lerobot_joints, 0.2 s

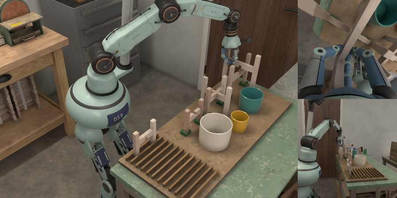R joints -60 46 60 -17 66 156, 364 550 190, 18 0 -98, -1 -100 0, 8, tips 0 -21 146, 6 5 144, -6 5 144. Torso joints 282. Base. Camera 1064 -888 1118, -53 59 -61, 75 66 -1
{"j1.pos": -59.5, "j2.pos": 46.0, "j3.pos": 60.2, "j4.pos": -16.7, "j5.pos": 65.7, "j6.pos": 156.0, "grip.pos": 6, "thumb_x.pos": 0.0, "thumb_y.pos": -21.0, "thumb_z.pos": 145.9, "index_x.pos": 5.9, "index_y.pos": 4.7, "index_z.pos": 144.0, "middle_x.pos": -6.3, "middle_y.pos": 4.9, "middle_z.pos": 143.7, "t1.pos": 282.2, "forward.pos": 0.0, "left.pos": 0.0, "turn_left.pos": 0.0}

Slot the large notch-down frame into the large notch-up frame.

{"j1.pos": -59.4, "j2.pos": 46.7, "j3.pos": 60.9, "j4.pos": -16.8, "j5.pos": 64.3, "j6.pos": 156.3, "grip.pos": 0, "thumb_x.pos": 0.0, "thumb_y.pos": 4.0, "thumb_z.pos": 131.9, "index_x.pos": -2.2, "index_y.pos": -13.3, "index_z.pos": 133.9, "middle_x.pos": 0.7, "middle_y.pos": -11.0, "middle_z.pos": 135.5, "t1.pos": 282.3, "forward.pos": 0.1, "left.pos": 0.0, "turn_left.pos": 0.0}
